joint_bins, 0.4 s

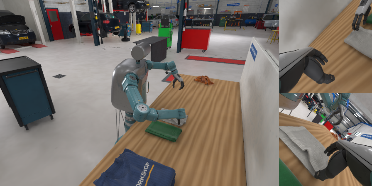R joints 67 60 -73 94 125 -51 -73, 479 -206 854, 4 29 -96, 13 95 29, 69, tips 15 5 124, 21 89 126, 4 89 125. L joints 81 41 -62 130 61 -97 61, 436 122 982, -13 2 -99, -95 30 13, 48, tips 15 -15 125, 21 -78 125, 4 -78 125. Torso joints 260. Base. Camera 433 -1282 1623, -23 86 -45, 97 24 -3

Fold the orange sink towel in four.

124 127 130 124 133 127 120 185 128 128 128 128 128 128 128 128 128 128 131 129 126 129 126 128 126 128 128 128 128 128 128 128 128 128 128 128 128 128
